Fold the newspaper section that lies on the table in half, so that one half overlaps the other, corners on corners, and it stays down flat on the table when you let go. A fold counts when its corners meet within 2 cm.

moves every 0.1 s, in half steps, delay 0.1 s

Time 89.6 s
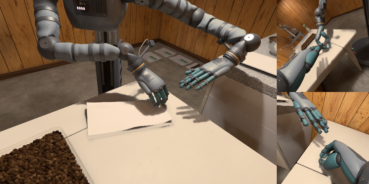C536 R525603381536592515560489421009t516537624i521560625m504561625r487557622l472558609e425562391 L562592383485598491593517532028t555396575i526360601m504346602r483356598l460376585e562543448

R499492503t499481500i500516500m500513500r501516500l499516501
R498490501t499483500m500511500l499515500
R498486501t500489500r500510500l501508499
R498482501t500497500i500502500
R498476504
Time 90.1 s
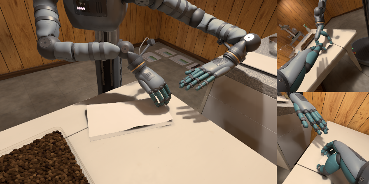C536 R525601381536592515560489421047t515515624i521577625m504577626r488575622l472579609e425561390 L562592383485598491593517532028t555396575i526360601m504346602r483356598l460376585e562543448

R493466500t500502500
R474454492
R455450482501502502500
R446452476504506507500
R448460475509508511500e473456465
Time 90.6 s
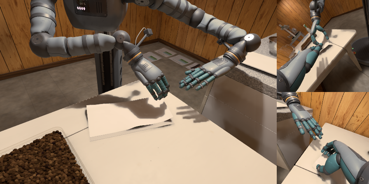C536 R520591379536592515560490421046t515516624i521577625m504577626r487577622l472580609e420558386 L562592383485598491593517532028t555396575i526360601m504346602r483356598l460376585e562543448

R458472480509508511500e482454469
R471484487506508510500e490464478
R485494495e498480489
hold
hold
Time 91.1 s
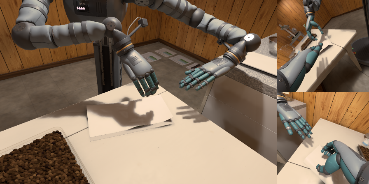C536 R510585374529594518555500416046t515516624i521577625m504577626r487577622l472580609e415548380 L562592383485598491593517532028t555396575i526360601m504346602r483356598l460376585e562543448

R497500502500500500500
Li499503503
R499498503
hold
hold
hold
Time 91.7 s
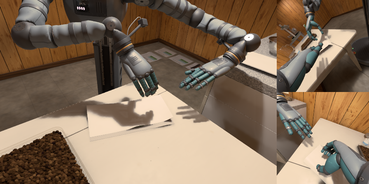C536 R510585374529594518555500416046t515516624i521577625m504577626r487577622l472580609e415548380 L562592383485598491593517532025t555396575i525365606m504346602r483356598l460376585e562543448

Li500498498
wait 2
Lt503502501i500499500l499499498
Lt519519511i499506505m500507506r500502502
Lt522547529i497518513m500517514r502511510l501502502
Lt500575543i497521514m500533519r503524518l505507508
Lt457590539i497522512m500532515r504530519l509514513
Lt445571522i498514507m500528509r503521511l509514512
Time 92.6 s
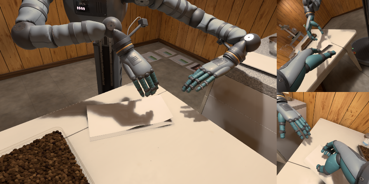C536 R510585374529594518555500416046t515516624i521577625m504577626r487577622l472580609e415548380 L562592383485598491593517532061t571454612i522383619m504372620r485373612l464383592e562543448

Lt455542504r502514506l506510508
Lt480519497m500508501r501507503
Lt492507498
R496500498501502502500t500505500i500496500m500495499r500495500l500494500 L491496501500496500500t495493501i500505501m500507500r500508501l501504502
R497500490505504504500 L480492498500490500500t497486501i500510501m500511500r500512500l501508504e490520506
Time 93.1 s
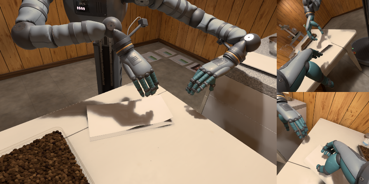C536 R510585373528594519554500416044t515517624i521576625m504576626r487576622l472578609e415548380 L562591383485598491593517533096t517510624i521398625m504395625r488394622l471396602e562543448

R497500483510508508500t500505500i500495500 L467488496501484502500t498486501i500510500m500512500r500511500l501508504e481528516
R497500479513510511500i500499500m500499500l500499500e520466486 L456486493502478503500t499490500i500507499m500512500r500511500
R497500476514512512500t501509499i500496500m500498500e521460485 L449484493500474504500t500490500i500507499m500512500r500512500l501506503
R495502473513512513500t500501500i500499500m500500501 L448486494499474505500t500490500i500511500m500512500r500511500l500510503
R494506474514512512500t500507499i500496500m500498500 L449488493499474505500t500490500i501511500m499512500r500512500l500514502e468534524
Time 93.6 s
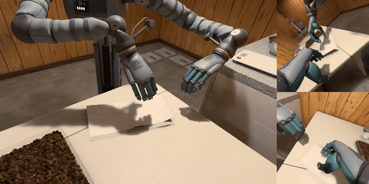C536 R509585368522594526546514413031t516525624i521571625m504571625r487572622l472574609e419542378 L552588381485598489585519550064t515492625i520411625m505413625r488412622l472406607e557548454

R495510473514512512500t499496500i500501500m499500500 L451490492497474506500t500491500i501511500m499512500r500512500l500514501e463540520
R495514473513512513500 L454490490495474508500t500491500i500512500m500512500r500512500l500512500e465532523
R495520473513512513500m500501500 L458492492493474509500t500491500i500507500m500505500r500505500l500505500
R496532477512510512500 L461494493493474509500t500497500i500506500m500504500r500505500l500505500
R496548486507506508500 L464496494492476510500t500497500l500504500
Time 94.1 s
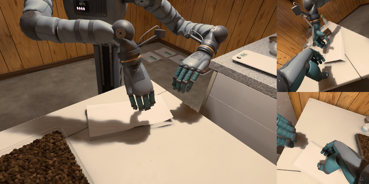C536 R508591360513592538533532411034t515522624i521571625m504572625r487572622l472574609e427540378 L539586377482596480566527570034t515478625i521428626m504429625r488428622l472425609e546557462

R497554495504504502500 L471498494489478509500t500496499i500504500m500503500
R499546498 L480500493487478510500t500498500i500501500m500501500
R498532501 L487504494486478511500t500499500
R499520503 L491508496483480510500
R498512501 L492512498483484510500
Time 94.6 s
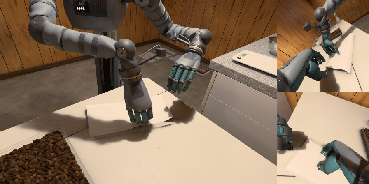C536 R508602359512591540531534411034t515522624i521571625m504572625r487572622l472574609e429544380 L534587374478591464548542577029t515475625i521431626m504431625r488430622l472428609e533563468

R498510501 L495516499481486511500e453518511
R498510504 L496520500478488510500e454516509
L496522500478488510500e450520502
L495522499477490511500
Rr500503501 L494524497476494510500e458524488
